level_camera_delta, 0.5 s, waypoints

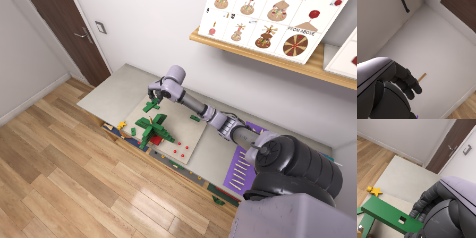R -123 588 493, -11 99 -11, -76 -1 65, 21, tips 15 27 124, 22 63 125, 5 63 125, -12 43 55, -28 41 51. L -423 549 -167, -64 72 27, 57 68 -47, 42, tips 15 -18 124, 23 -76 125, 5 -75 125, -13 -76 122, -34 -76 109. Base. Head -60 58. Camera 894, 0 84 54, 100 0 0

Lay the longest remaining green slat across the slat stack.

R476525447500476501485t502521494i499489496m500490496r500499501l500500500 L501500500500500500499t500500500i500500500m500501500r500500500l500500500 B500500500
